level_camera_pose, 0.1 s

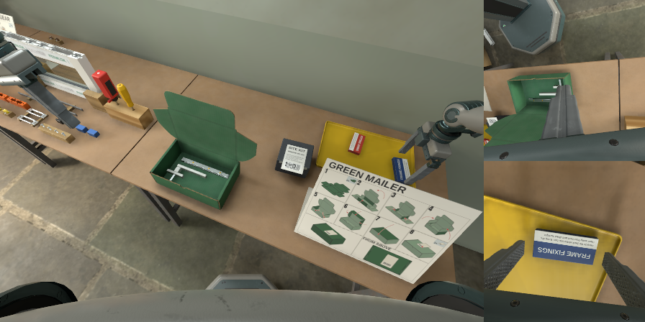R 610 691 443, 0 100 0, -24 0 -97, 128. L -421 401 385, 28 95 -12, -87 31 37, 0. Base. Head 0 56. Camera 739, 0 83 56, 100 0 0
R652673361500600500476500403128 L395600346528595488413531537000 B500500500 E500500

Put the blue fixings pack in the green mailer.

R653680361500600500476500403128
